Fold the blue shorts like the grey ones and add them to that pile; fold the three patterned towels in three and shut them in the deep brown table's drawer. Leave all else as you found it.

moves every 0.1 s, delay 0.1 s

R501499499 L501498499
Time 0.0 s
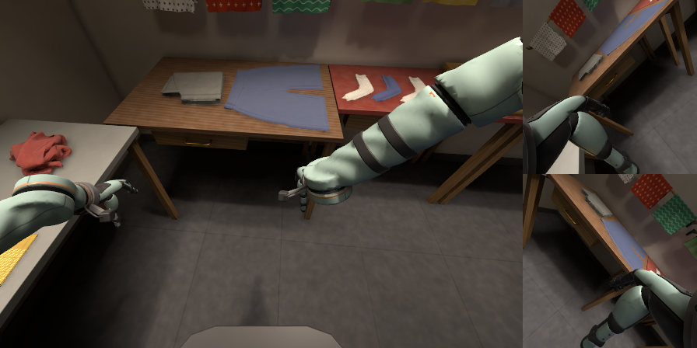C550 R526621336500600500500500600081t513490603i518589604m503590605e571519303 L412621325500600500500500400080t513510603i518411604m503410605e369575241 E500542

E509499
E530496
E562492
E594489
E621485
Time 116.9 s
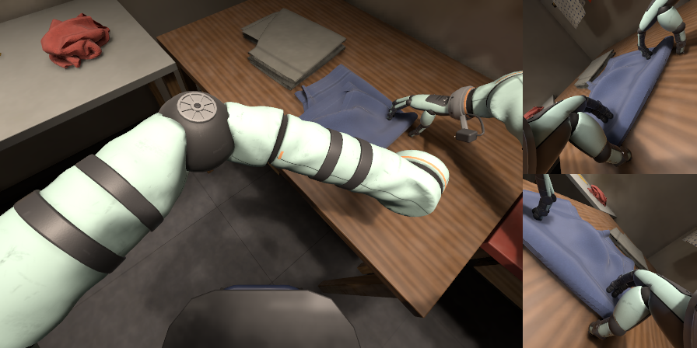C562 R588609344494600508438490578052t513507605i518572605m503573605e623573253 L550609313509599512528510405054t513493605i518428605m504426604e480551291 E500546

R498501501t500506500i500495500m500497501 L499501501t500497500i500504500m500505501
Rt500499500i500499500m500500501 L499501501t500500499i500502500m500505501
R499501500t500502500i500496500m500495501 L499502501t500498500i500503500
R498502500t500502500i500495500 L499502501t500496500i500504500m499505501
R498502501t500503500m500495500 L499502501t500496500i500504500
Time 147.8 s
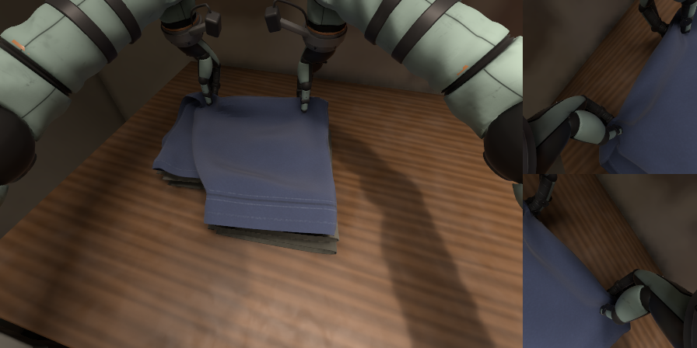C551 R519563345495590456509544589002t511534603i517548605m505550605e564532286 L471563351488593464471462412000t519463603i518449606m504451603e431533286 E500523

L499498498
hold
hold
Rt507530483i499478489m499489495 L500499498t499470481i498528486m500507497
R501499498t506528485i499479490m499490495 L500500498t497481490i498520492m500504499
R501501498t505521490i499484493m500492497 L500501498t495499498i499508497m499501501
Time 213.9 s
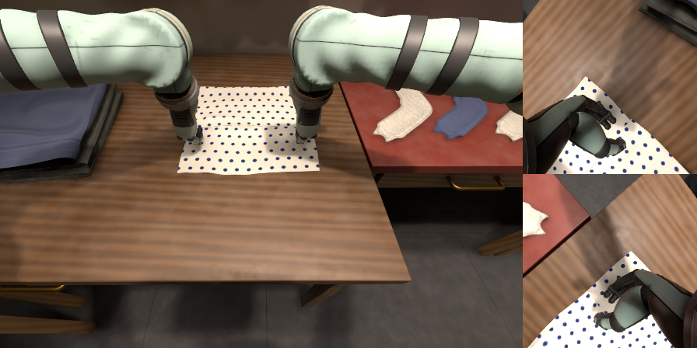C554 R521576342500559581500581441028t512519604i518560605m504560605e581525285 L463576342499559581500419559028t513481604i518441605m503440605e408519279 E500529

R500494497 L500495497
hold
hold
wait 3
R499498499
L499498499
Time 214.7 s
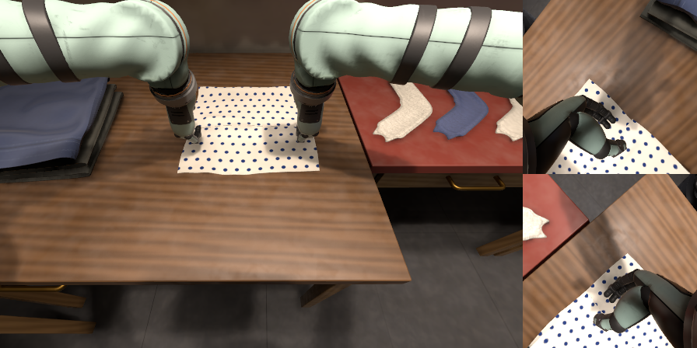C554 R521574341500559581500581441030t512518604i518561605m504561605e581524285 L463574341499559581500419559030t512482604i518440605m503439605e408518279 E500529

hold
hold
hold
R500495498 L501495499
R500488498501500500500e498497498 L501488498501500500500e502498500
R501481498e497492496 L500481497e502494497
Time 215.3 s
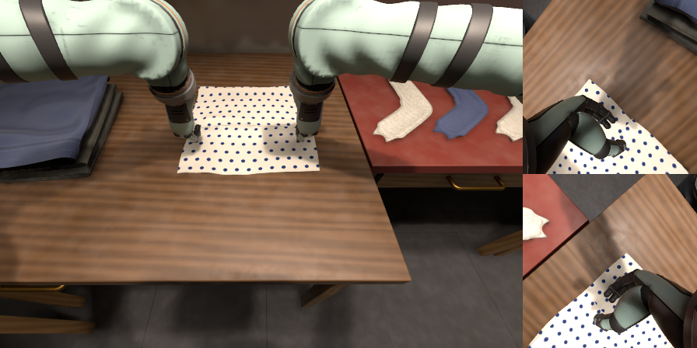C554 R520573341500559581500581441030t512518604i518561605m504561605e581523285 L463573341499559581500419559030t512482604i518440605m503439605e408517278 E500529

R500475497501500500500e495487494 L500475497501500500500e503490496
R500473497501500500500e494486494 L500473497e504490496
R501473498e494484493 L500473499e505488496
R501478499e494485493 L500477500e506487496
R500480499e493486494 L501480499e506487496
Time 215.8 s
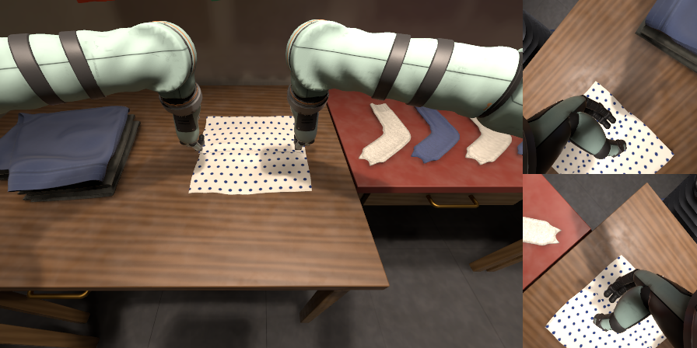C549 R521575350500558582500582442030t512518604i518561605m504561605e579531290 L463575350500558581500419558030t512482604i518440605m503439605e408527285 E500529

R500481499e493487494 L500481499501500500500e505487496
R500482499e493487494 L500482499e506488496
R500481499e493486494 L500481499e506487496
R500482498e493488494 L500482499e507488496
R501481499e493487494 L500481499e507488496
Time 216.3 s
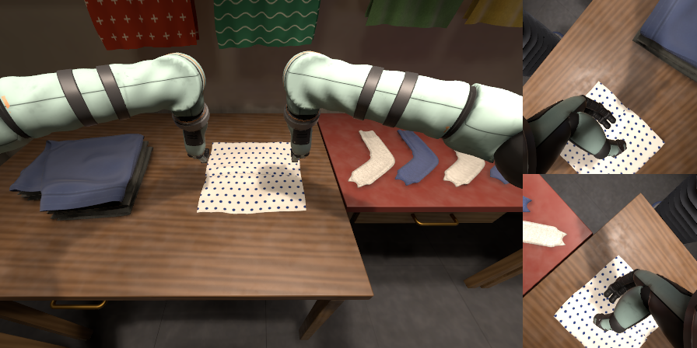C545 R521580359500558581500581442030t512518604i518561605m504561605e576537295 L463581359499558582500418558030t512482604i518440605m503439605e411533290 E500529

R500481499e492487494 L501481499e507488496
R500483499e492488494 L500483498e507490496
R500482499e491487494 L500481499500500500500e508489496
R501481499500500500500e491487494 L500481499e509488496
R500482499e490489494 L500482499e509490496
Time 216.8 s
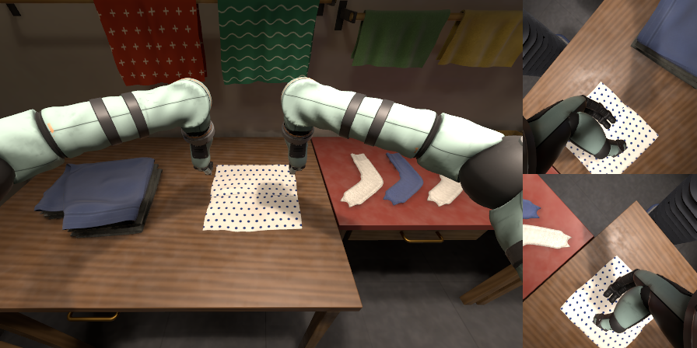C541 R521586368500558581500581442030t512518604i518561605m504561605e573544300 L463586368499558581500419558030t512482604i518440605m503439605e414541296 E500529

R501484499e490490494 L500484499499500500500e509491496
R501488499500500500500e490493494 L501489499e510494496
R500495499499500500500e492500497 Le507502498
R500500499e495505500 L500499500
R500500500
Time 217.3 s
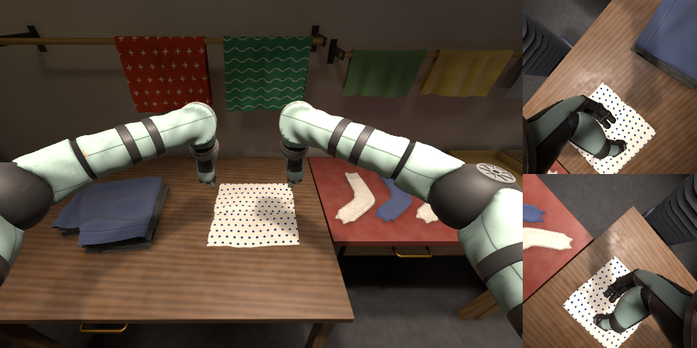C538 R521593375500559581500581441030t512518604i518561605m504561605e570551303 L463593374499559581500419559030t512482604i518440605m503439605e417548301 E500529

hold
hold
hold
L495500491
L488506485t500501500i500499500
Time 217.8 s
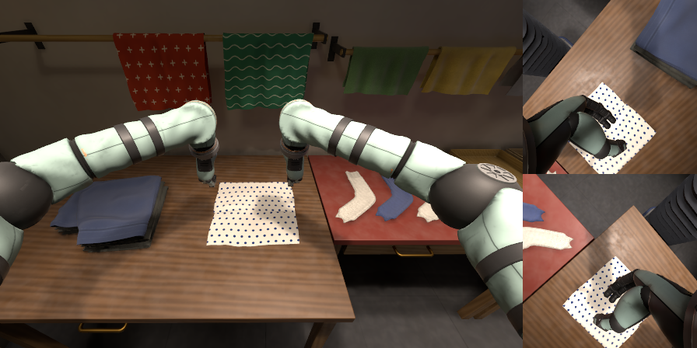C538 R521592374500559581500581441030t512518604i518561605m504561605e570551303 L463592374500559581500419559030t512482604i518440605m503439605e417548300 E500529

L479511479501500500500
L474515472m500499500
L472516468501500499500
L472515468t500501500i500499500
L472515467501500500500
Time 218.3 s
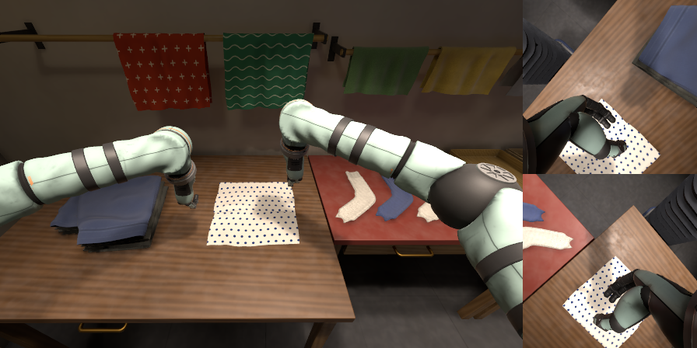C538 R521592374500559581500581441030t512518604i518561605m504561605e570551303 L450600360500557582499418557031t512483604i518439605m503439605e400551292 E500529

L473516467m500499500
L474516467
L474515467500500500500t500501500
L473515467501500500500
L474515466i500499500m500499500
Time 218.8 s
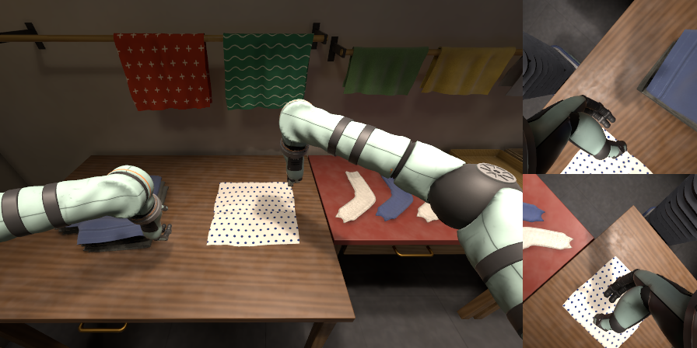C538 R521592374500559581500581441030t512518604i518561605m504561605e570551303 L435610342500555583499417555033t512483604i518438605m503438605e383553277 E500529

L475514466
L475513466501500500500t501501500m500499500
L475513465502500500500i500499500
L475512463502500501500t500502500i500499500m500499500
L475511462502500501500
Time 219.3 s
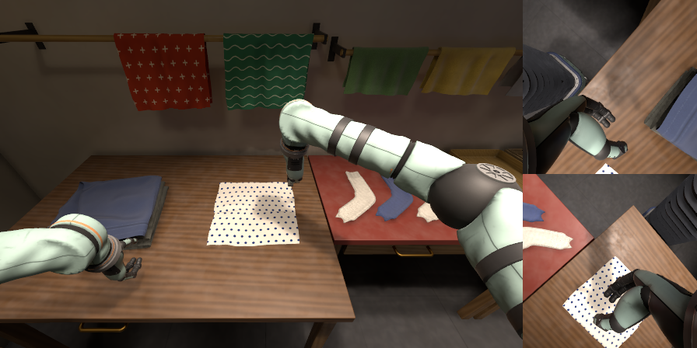C538 R521592374500559581500581441030t512518604i518561605m504561605e570551303 L421618324500553585499415553035t513484604i518437605m503437605e371550259 E500529

L476511462502500500500i500499500m500499500
L476511461502500500500t500501500i500499500m500499500
L477511462502500500500t500501500i500499500m500499500
L478512464502500500500i500499500
L478514465502500500500t500501500i500499500m500499500
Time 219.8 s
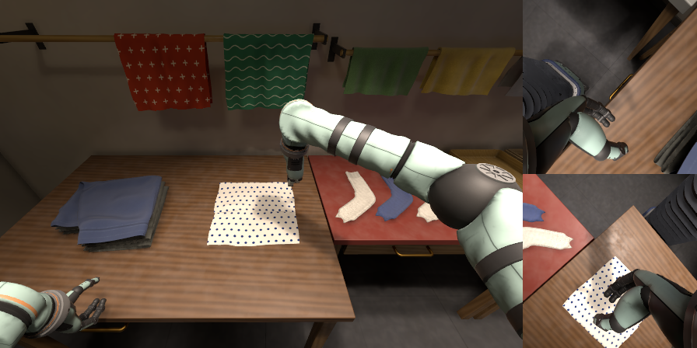C538 R521592375500559581500581441030t512518604i518561605m504561605e570551303 L407625303500549587500413549038t513486604i518435605m503435605e367541240 E500529

L479518467503500500500
L480522468503500500500
L481528471503500501500
L483534474503500501500
L488537483504500500500
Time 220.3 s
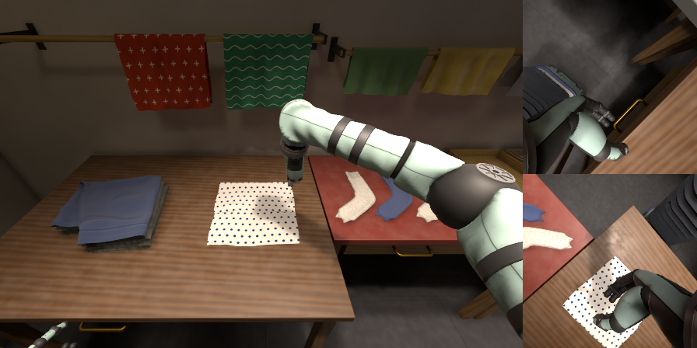C538 R521592375500559581500581441030t512518604i518561605m504561605e570551303 L396639286500544590500410544039t512487604i518435605m503434605e366537232 E500529

L493537492504500500500
L497536496503500500500
L499533498503500501500
L500525499502500501500
L500517499501500500500
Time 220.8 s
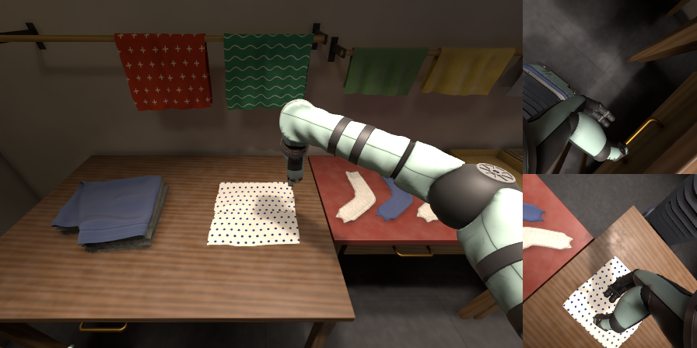C538 R521592375500559581500581441030t512518604i518561605m504561605e570551303 L393659283500538593500407538039t512487604i518435605m503434605e365556234 E500529

L500508499
hold
hold
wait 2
E502502
E518512
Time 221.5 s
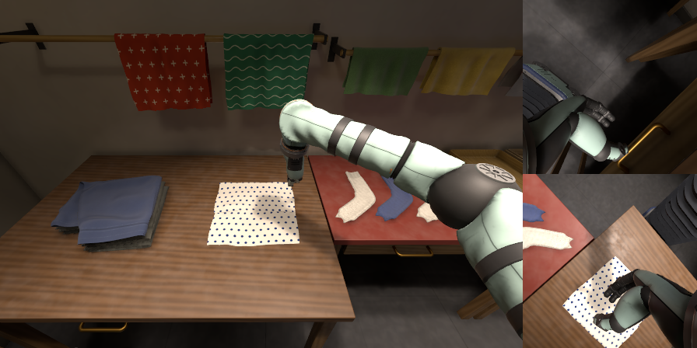C538 R521592375500559581500581441030t512518604i518561605m504561605e570551303 L392663283500538593499407538039t512487604i518435605m503434605e365561234 E500529

E547530
E578550
E598562
E598562
E577549
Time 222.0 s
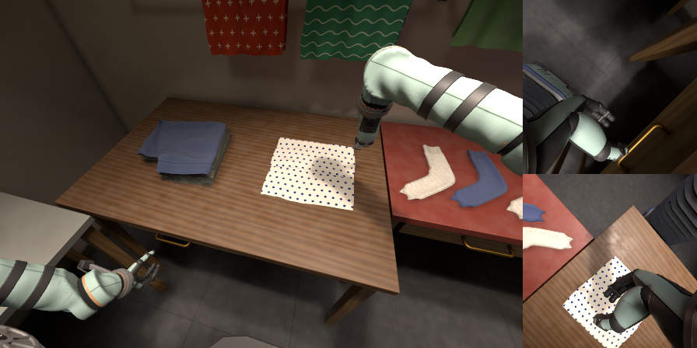C550 R568588362527559576481581444030t512518604i518561605m504561605e591547279 L416659317530538588512407536039t512487604i518435605m503434605e374557280 E519541

hold
hold
hold
hold
hold
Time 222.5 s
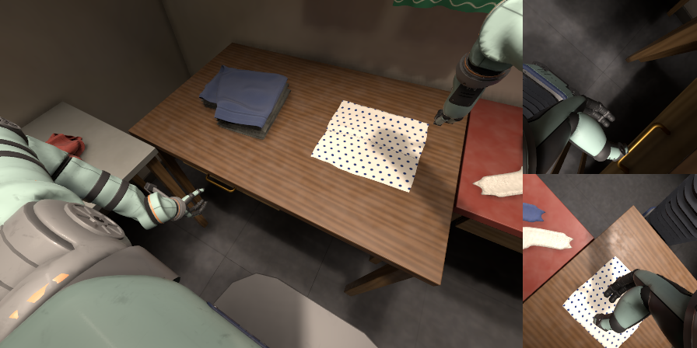C556 R594586347542559569470581449030t512518604i518561605m504561605e599545261 L436657334548538579519407532039t512487604i518435605m503434605e387555306 E531549

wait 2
L503499502e505503505
L506501505500500501500t500499500
L508503510499500501500i500501500m500501500
L510504513498500501500i499500500m501500500
L512504514498500502500t501494500i500504500m500502500
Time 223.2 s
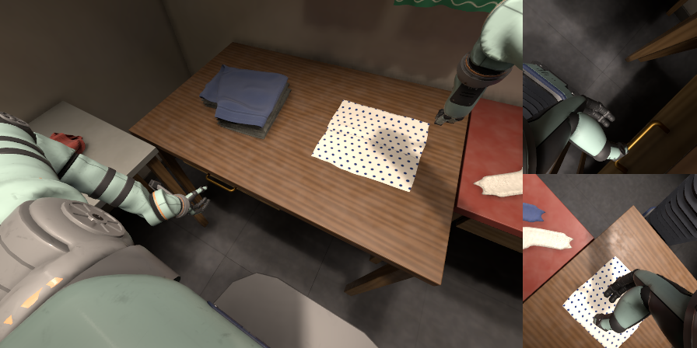C556 R594586347542559569470581449030t512518604i518561605m504561605e599545260 L438658337547538579520408533039t512486604i518435605m503434605e389556308 E531549

L511504514498500502500t500499500i500502500m500502500
L511505514t500493499i500505499m500503499
L511505515t500501500i500500501m500501500
L509504513500499501500i500499500
L507503511i500499500
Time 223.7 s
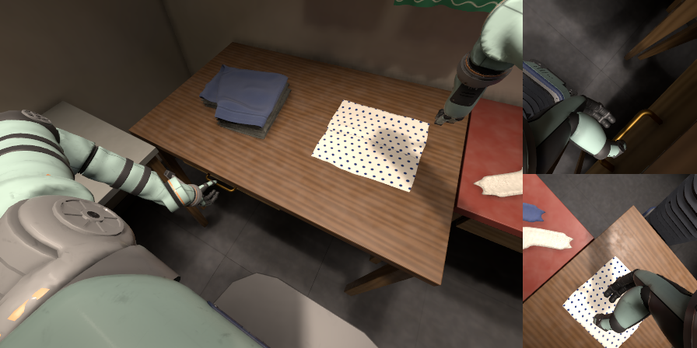C556 R594586347542559569470581449030t512518604i518561605m504561605e599545260 L445662346547542578521409536031t513481604i518439605m504437605e394560313 E531549

L506502508500500500500
L504501505m500501500
hold
L501499500
hold
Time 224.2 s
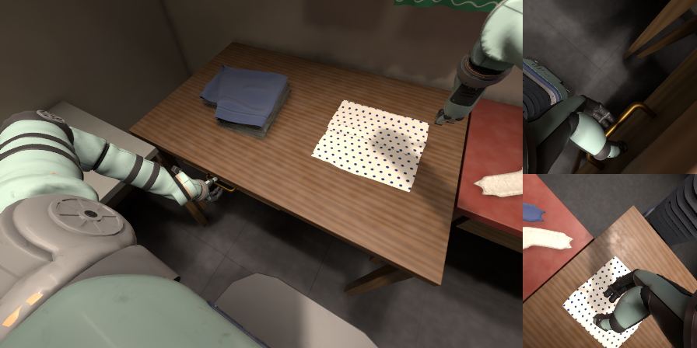C556 R594586347542559569470581449030t512518604i518561605m504561605e599545260 L447664350546542578522409536034t513484604i518438605m504437605e397562315 E531549

hold
Lt500497500i500502500m500502500
Lt500495500m500501500
Lt501484497i500509499m500505499
Lt500499500i500500501m500501500
Lt501490498i500507499m500505499
Lt499503501i500500501m500501500
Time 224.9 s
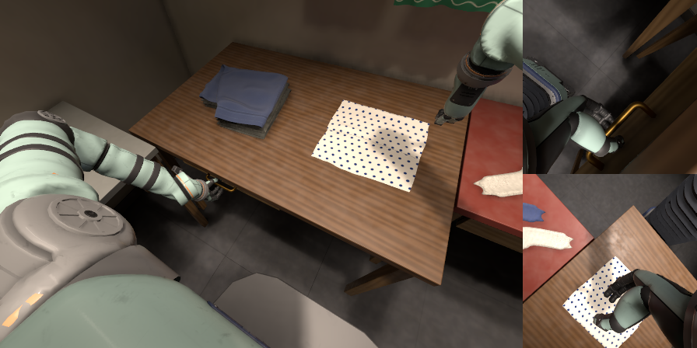C556 R594586347542559569470581449030t512518604i518561605m504561605e599545260 L447664350546542578522409536019t513474603i518443605m504441605e397562315 E531549

Lt500497500i500504499
Lt501486495i500511497m500505499
Lt500500501i500503500m500503501
Lt499502501m500503501
Lt499506502m500498501
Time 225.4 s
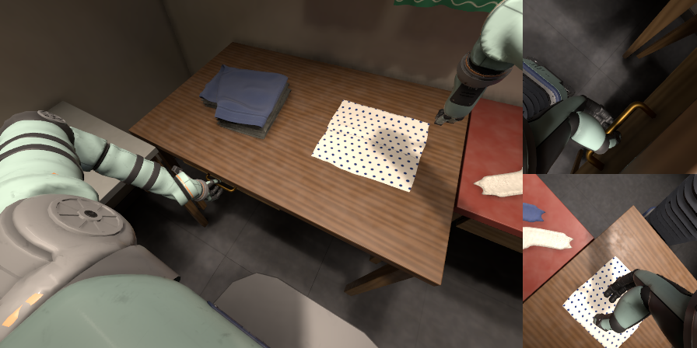C556 R594586347542559569470581449030t512518604i518561605m504561605e599545260 L447664350546542578522409536006t514467602i518451603m504445604e397562315 E531549

Lt501491497i500506498m500503499
Lt502481492i499513495m500506497
Lt500499501i500502501m500505500
Lt499508503i500494502
Lt499507502i501496501m500497501
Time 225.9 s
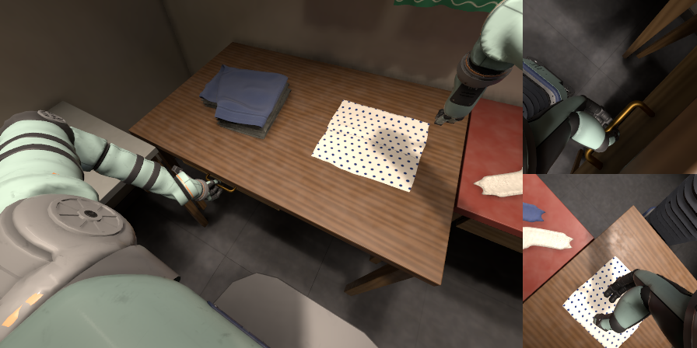C556 R594586347542559569470581449030t512518604i518561605m504561605e599545260 L447664350546542578522409536000t514464601i517454603m504450603e397562315 E531549

Lt501488495i500509496m500504498
Lt503473487i499519492m500509496
Lt500500501i500499501m500499501
Lt501495498i500503499m500501500
Lt503485492i499511494m500502498
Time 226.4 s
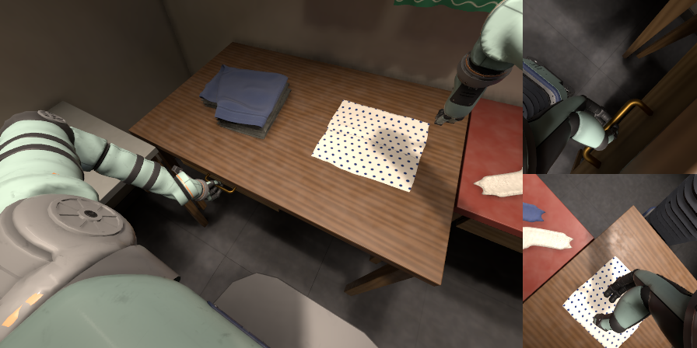C556 R594586347542559569470581449030t512518604i518561605m504561605e599545260 L447664350546542578522409536000t512461601i517455604m503454603e397562315 E531549

Lt505474484i499519490m501510495
hold
L500498498t505478487m500506498
Lm500506498
Lt505479487i499518491
Lm500507497
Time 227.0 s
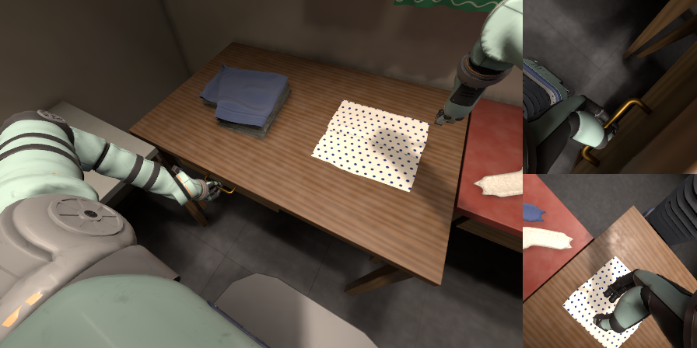C556 R594586347542559569470581449030t512518604i518561605m504561605e599545260 L447664350546542578522409536000t512458600i517455603m504456603e397562315 E531549

Lt505478486i499519490
hold
L499498498
L498498495m501506497
L496498491
L492498486
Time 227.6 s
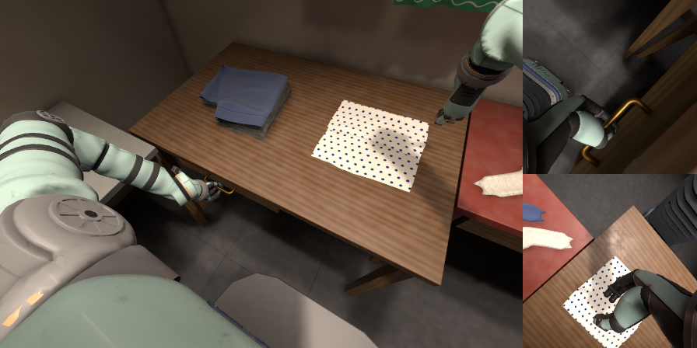C556 R594586347542559569470581449030t512518604i518561605m504561605e599545260 L447664349546542578522409536000t512457600i518456603m503457602e396562315 E531549

L490498481
L489498480
L489498480
L489498480
L489498480
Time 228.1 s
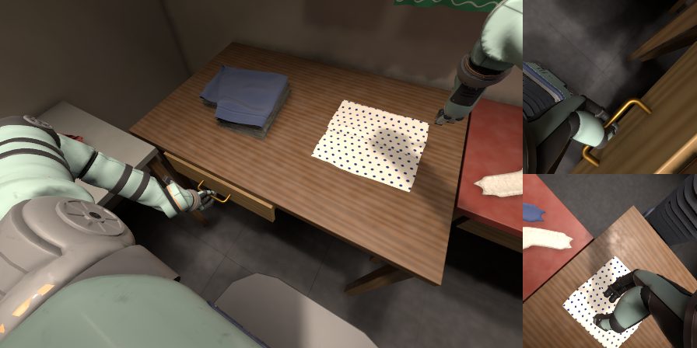C556 R594585347542559569470581449030t512518604i518561605m504561605e599545260 L442664341546542578522409536000t512457600i518456603m503457602e392561311 E531549

L489498480
L489498480
L489498480
L489498480
L489498480
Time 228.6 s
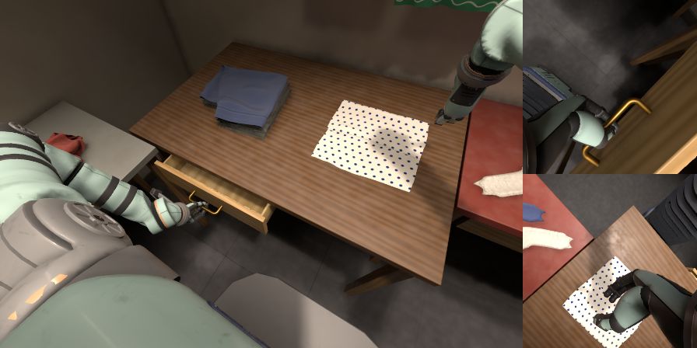C556 R594586347542559569470581449030t512518604i518561605m504561605e599545260 L436664330546542578522409536000t512457600i518456604m503457602e388560306 E531549

L489498480
L489498480
L489498480
L489498480
L489498480
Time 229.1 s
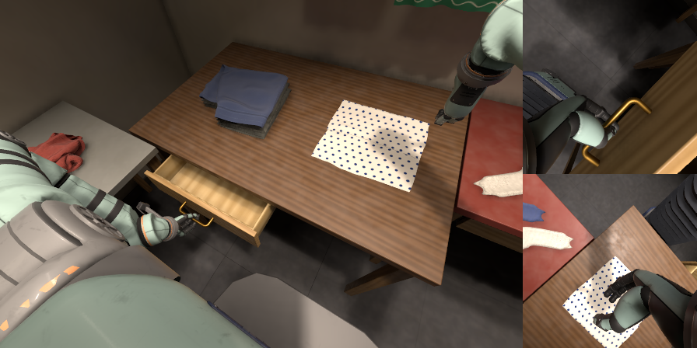C556 R594586347542559569470581449030t512518604i518561605m504561605e599545260 L430664320546542578522409536000t512457600i518456604m503457602e385559302 E531549

L489498480
L489498480
L490498482
L492498485
L494498488
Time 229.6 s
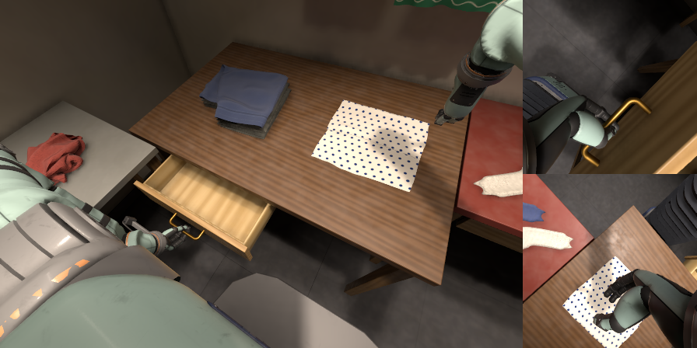C556 R594586347542559569470581449030t512518604i518561605m504561605e599545260 L424664310546542578522409536000t512457600i518456604m503457602e382559298 E531549

L495498491
hold
hold
hold
L497498494
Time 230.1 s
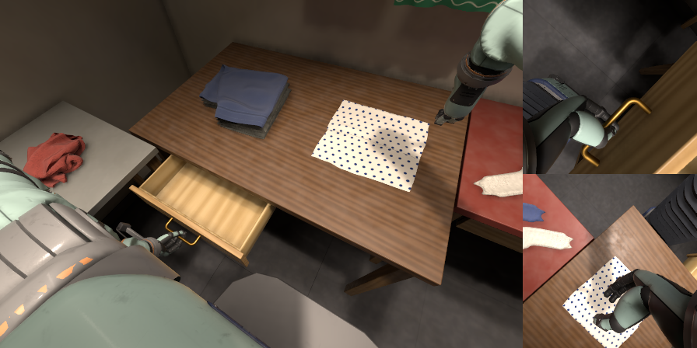C556 R594586347542559569470581449030t512518604i518561605m504561605e599545261 L422664307546542578522409536000t512457600i518456604m503457602e382559297 E531549

L495498490
L494498488
L494498489
L494498489
L494498489
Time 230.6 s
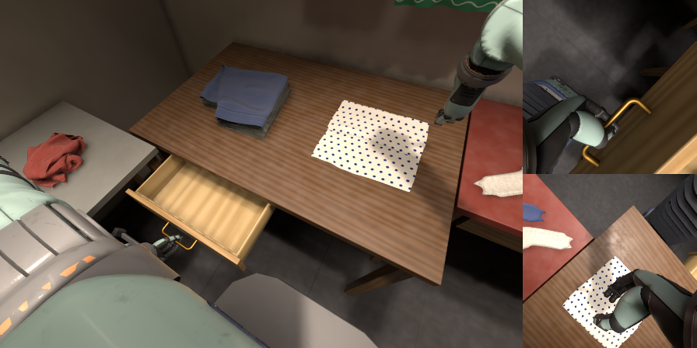C556 R594586347542559569470581449030t512518604i518561605m504561605e599545260 L419664303546542578522409536000t512457600i518456604m503457602e381559295 E531549

L494498489
L494498488
L494498489
L494498489
L494498489e500501500
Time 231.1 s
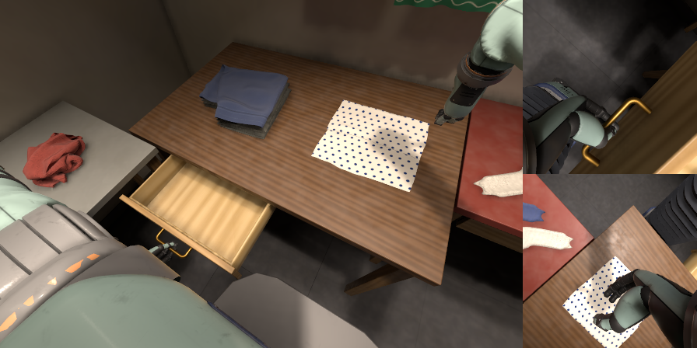C556 R594586347542559569470581449030t512518604i518561605m504561605e599545260 L416664298546542578522409536000t512457600i518456604m503457602e380559293 E531549

L494498489
L494498489
L494498489
L494498489
L494498488
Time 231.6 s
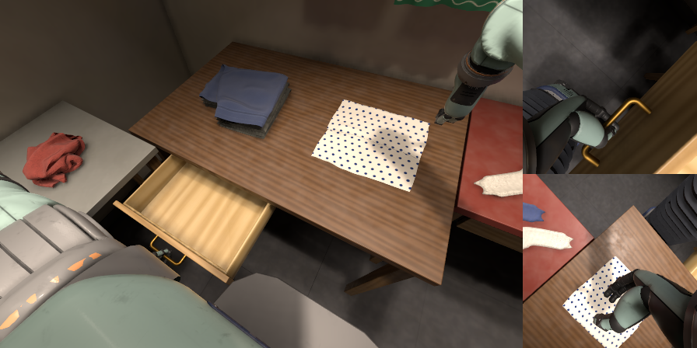C556 R594585347542559569470581449030t512518604i518561605m504561605e599545260 L413663292546542578522409536000t512457600i518456604m503457602e379560292 E531549

L494498489
L495498490
L497498493
hold
hold
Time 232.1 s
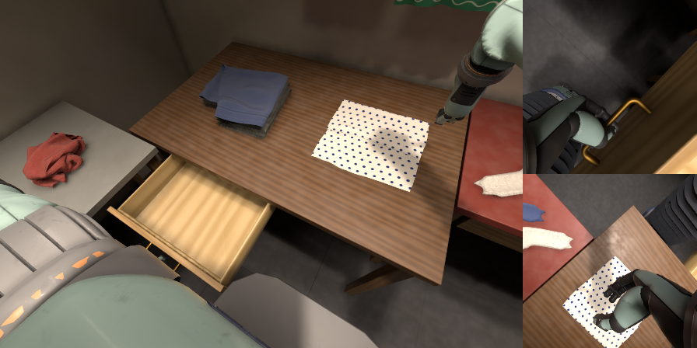C556 R594585347542559569470581449030t512518604i518561605m504561605e599545261 L410663288546542578522409536000t512457600i518456604m503457602e378560290 E531549

hold
L498498495
L495498491
L494498489
L495498489
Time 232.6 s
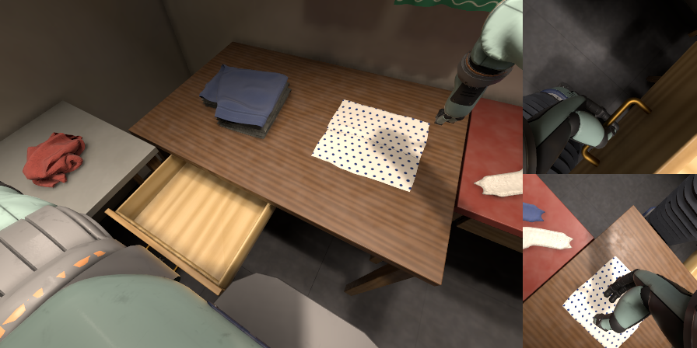C556 R594585347542559569470581449030t512518604i518561605m504561605e599545260 L409663285546542578522409536000t512457600i518456604m503457602e378561289 E531549

L495498490
L495498490
L495498490
L495498490
L495498490
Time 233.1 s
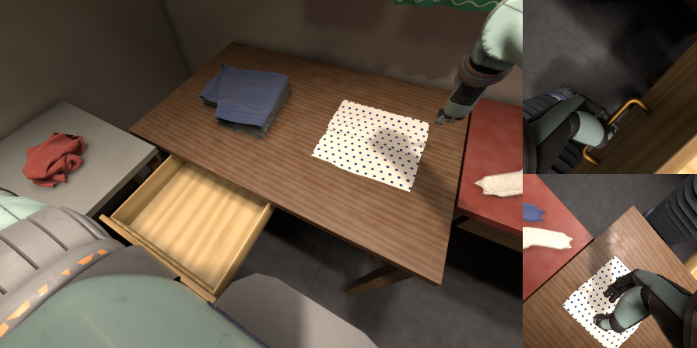C556 R594585347542559569470581449030t512518604i518561605m504561605e599545260 L406663281546542578522409536000t512457600i518456604m503457602e377561287 E531549

L495498490
L495498490
L495498490
L494498490
L495498490
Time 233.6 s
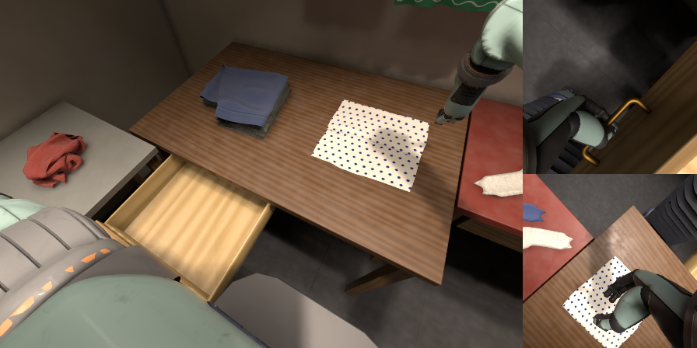C556 R594585347542559569470581449030t512518604i518561605m504561605e599545261 L403663276546542578522409536000t512457600i518456604m503457602e376562284 E531549

L495498490
L494498489
L494498489
L496498491
L497498494
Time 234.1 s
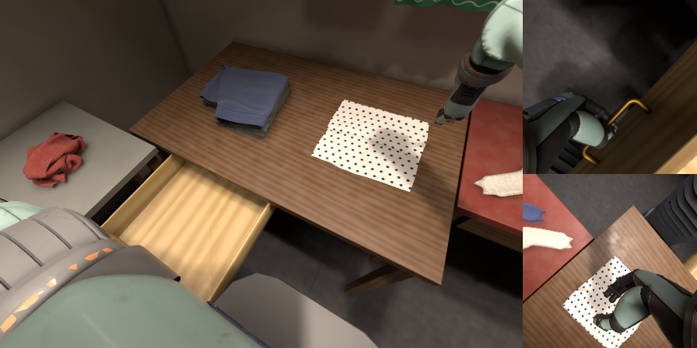C556 R594585347542559569470581449030t512518604i518561605m504561605e599545261 L400663271546542578522409536000t512457600i518456604m503457602e375563282 E531549

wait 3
Lt503489494i499510495m500503498
Lt500501500i500501500m500501500
Li500499500m500499500
Lt500501500i500499500m500498500
Lt500502500i500499499m500497500
Lt500503500i500499499m500497500
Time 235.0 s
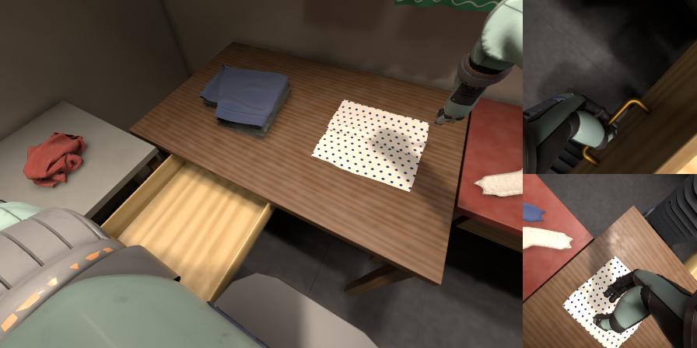C556 R594585347542559569470581449030t512518604i518561605m504561605e599545261 L400663270546542578522409536000t512459600i518452604m503455603e375563281 E531549

Li500498499m500497500
Lt500507502i500498500m500496501
Lt500510503i500497501m500495501
Lt501510504i500497502m500496502
Lt501512503i500494502m500493502
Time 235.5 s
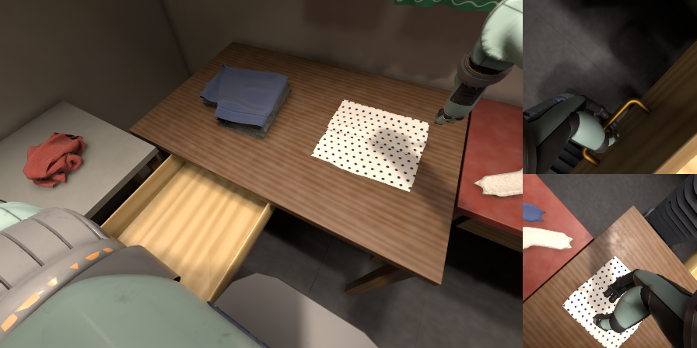C556 R594585347542559569470581449030t512518604i518561605m504561605e599545261 L400663270546542578522409536004t512467602i518449604m503450604e375563281 E531549

Lt501509502i500495501
Lt500507501i500496500
hold
hold
hold
Lt500504500i500496500m500496500
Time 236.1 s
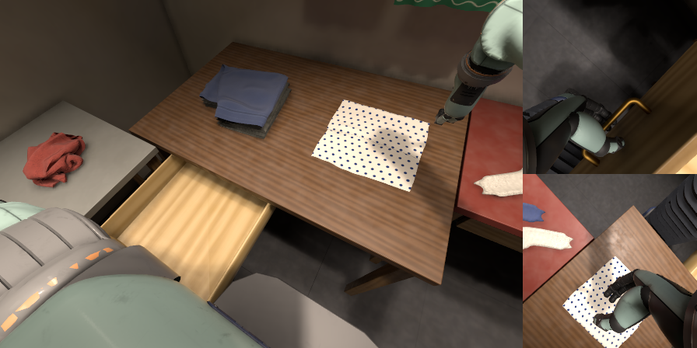C556 R594585347542559569470581449030t512518604i518561605m504561605e599545261 L400663270546542578522409536022t512478605i518443605m503444605e375563281 E531549

hold
hold
hold
Lt500502500
hold
Lt500503500
hold
Lt501503500
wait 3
Lt500502501
L501499500
hold
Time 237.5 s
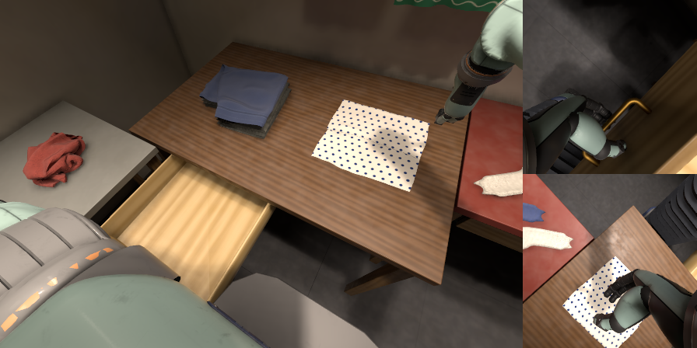C556 R594585347542559569470581449030t512518604i518561605m504561605e599545261 L400663270546542578522409536030t513482604i518440605m503440605e375563281 E531549

L501499500
hold
Lt500501500
L500498498t500502500i500499500m501498500
L496496491
L491492484i500498500
L490482485t500500499i500499500m500499500
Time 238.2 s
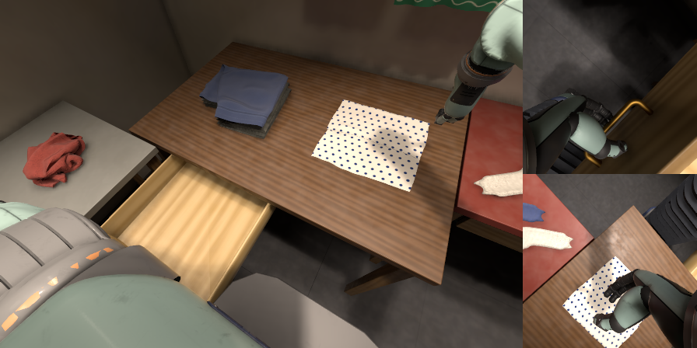C556 R594585347542559569470581449030t512518604i518561605m504561605e599545261 L399663269546542578522409536032t513484605i518439605m504439605e375563280 E531549

L491470489t500499500m500501500
L493458495i500501500m500501500
L495450500t500498500
L497456502t500494499i500504499m500502499
L499467503t500499500i500501500m500501500
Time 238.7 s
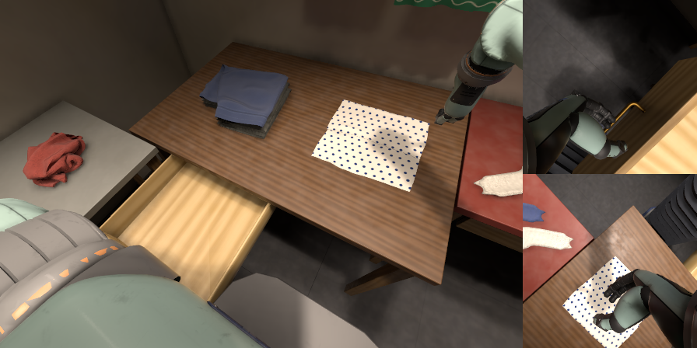C556 R594585347542559569470581449030t512518604i518561605m504561605e599545261 L395645265546543578522410537032t513483605i518439605m504439605e374549283 E531549

L504481511502500498500
L509493522503500498500
L515499535503500498500
L521499543503500498500
L522499543
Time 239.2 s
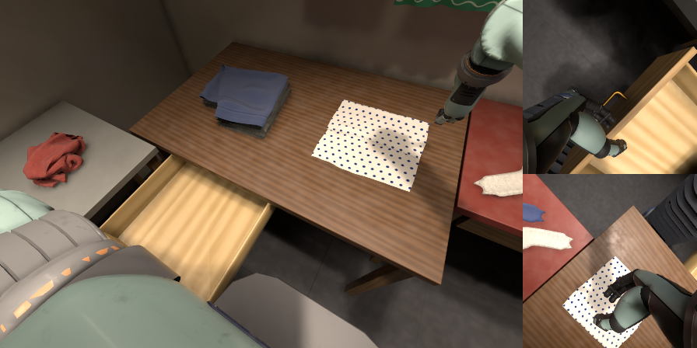C556 R594585347542559569470581449030t512518604i518561605m504561605e599545261 L398637275547540579520408534029t513482605i518439605m504440605e378540290 E531549

L521498540
L520498538501500500500
L520498536
L520498536
L521498536
